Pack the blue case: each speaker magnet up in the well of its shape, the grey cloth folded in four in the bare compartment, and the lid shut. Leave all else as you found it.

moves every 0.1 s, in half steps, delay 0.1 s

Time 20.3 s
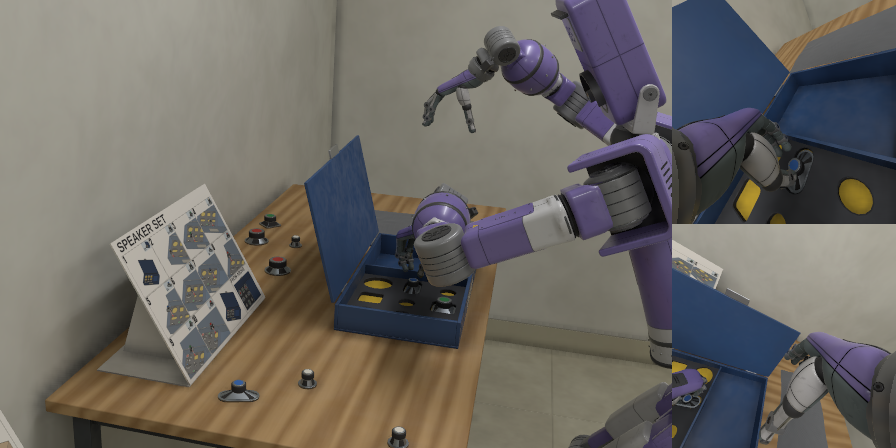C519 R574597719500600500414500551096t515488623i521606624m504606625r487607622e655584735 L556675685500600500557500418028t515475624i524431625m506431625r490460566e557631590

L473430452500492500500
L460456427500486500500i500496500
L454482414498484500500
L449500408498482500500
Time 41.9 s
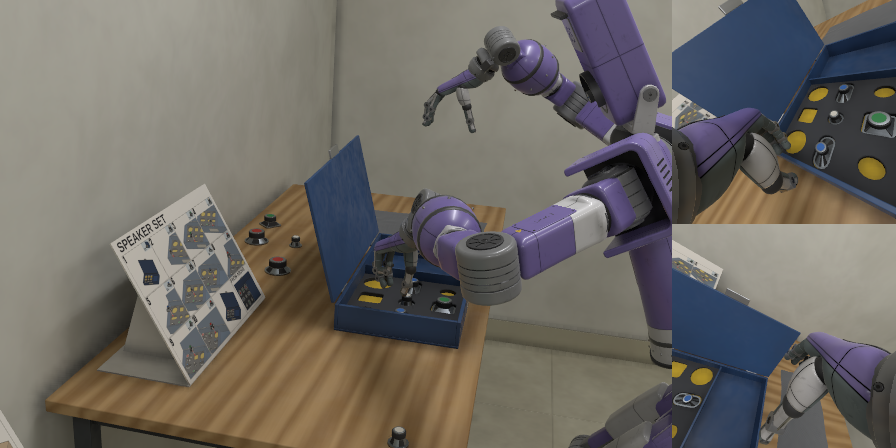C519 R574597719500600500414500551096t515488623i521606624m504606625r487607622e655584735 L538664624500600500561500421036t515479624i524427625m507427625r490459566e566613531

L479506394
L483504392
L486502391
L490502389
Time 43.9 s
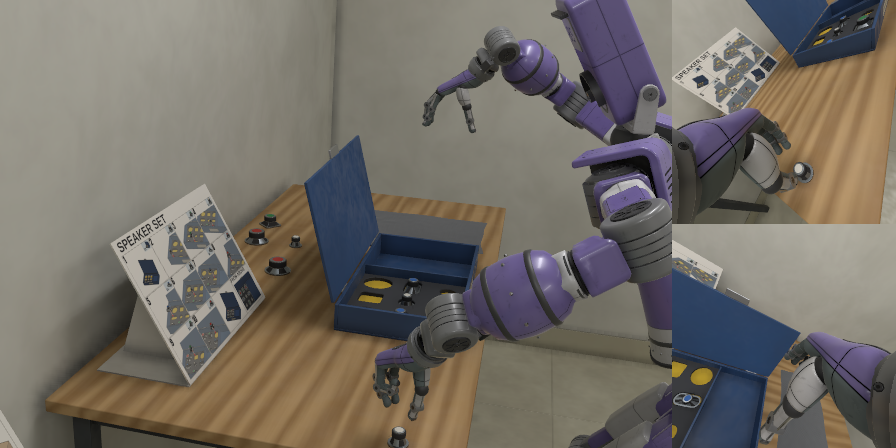C519 R574597719500600500414500551096t515488623i521606624m504606625r487607622e655584735 L535677534500600500561500421036t515479624i524427625m507427625r490459566e609590502

L500526500
L500550500
L498554500
L498546498t500498500i499503500m500502500
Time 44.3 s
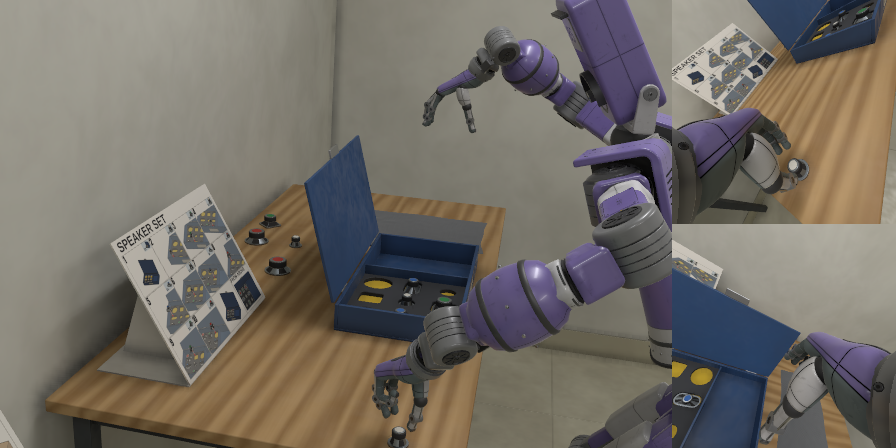C519 R574597719500600500414500551096t515488623i521606624m504606625r487607622e655584735 L535683534500600500561499420036t515479624i524427625m507427625r490459566e607592502

L500530500t500492500i499509500m500508500
L502516500t500489500i500512500m500511500
L500506500t500490500i500511500m500511500
Lt500495500i500506499m500505500
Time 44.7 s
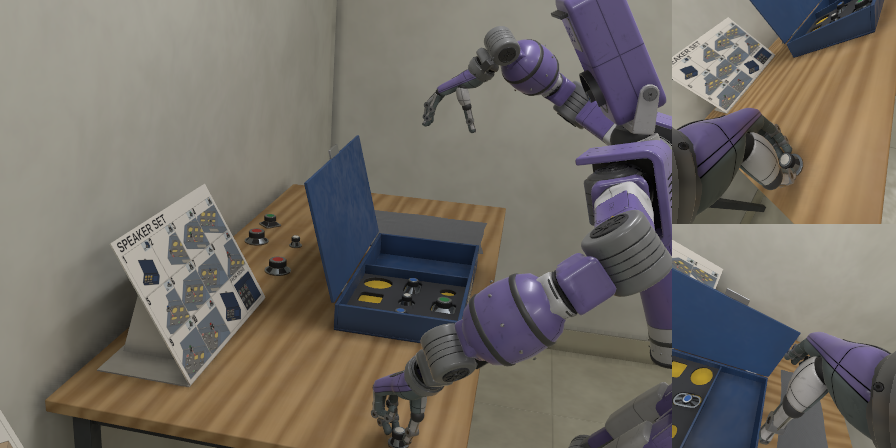C519 R574597719500600500414500551096t515488623i521606624m504606625r487607622e655584735 L535689534500600500561500420023t515472624i524435626m507434625r490459566e604595503

Lt501500500i499502499m499500500
Lt501492497i499504498m499502498r500500499
Lt502484495i499508497m499506497r500500497
Lt502480494i498511497m500508497
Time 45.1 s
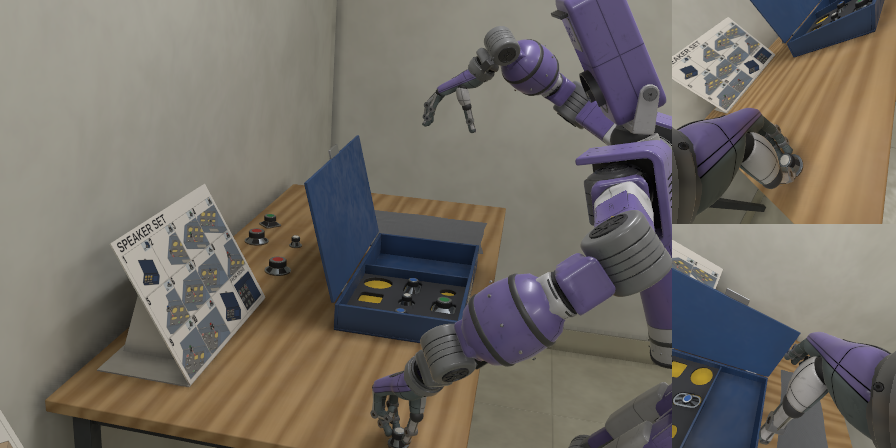C519 R574597719500600500414500551096t515488623i521606624m504606625r487607622e655584735 L535689534500600499561499421018t515471624i524438625m506438625r490459566e604595503

Lr500500497
Li498512496r500500497
L500496500t502482494
L502474500r500500497
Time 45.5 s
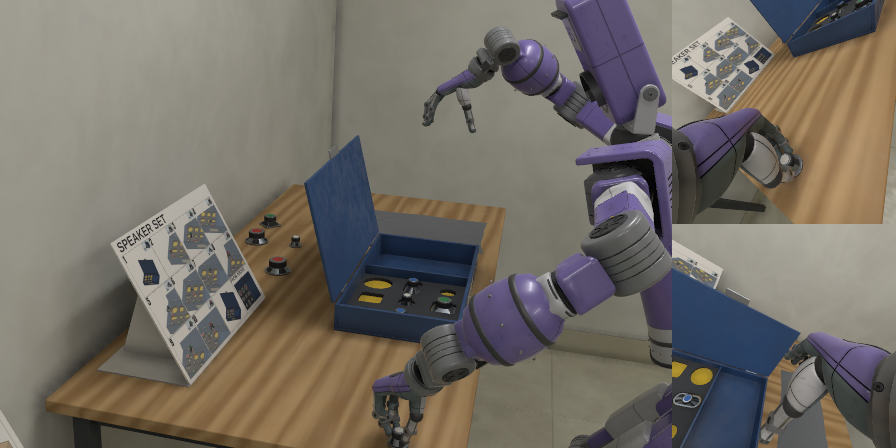C519 R574597719500600500414500551096t515488623i521606624m504606625r487607622e655584735 L535689534500600500561500421016t515470624i524438626m506439625r490459561e604595503

L502446502
L499422508r500499497
L497412522500502500500
L493424551502504500500
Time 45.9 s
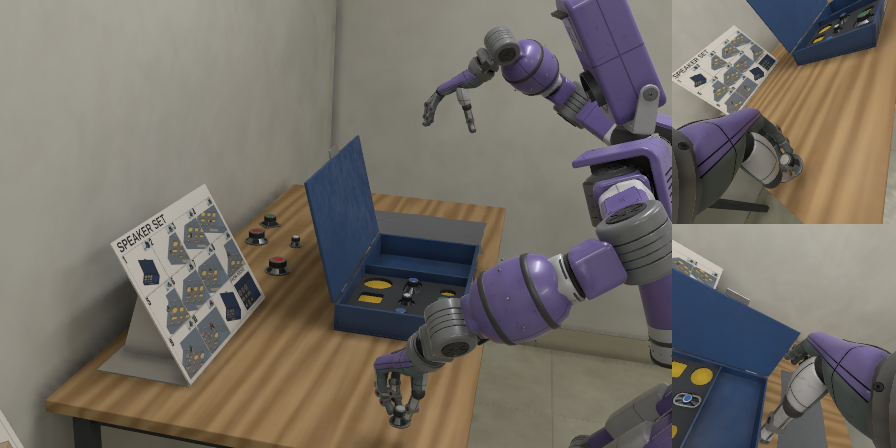C519 R574597719500600500414500551096t515488623i521606624m504606625r487607622e655584735 L535676535500600499561500420016t515470624i524439625m506439625r490459558e608591502

L486450581502506500500r500499498
L484472599500506500500
L482488607500506500500
L484494611500508500500
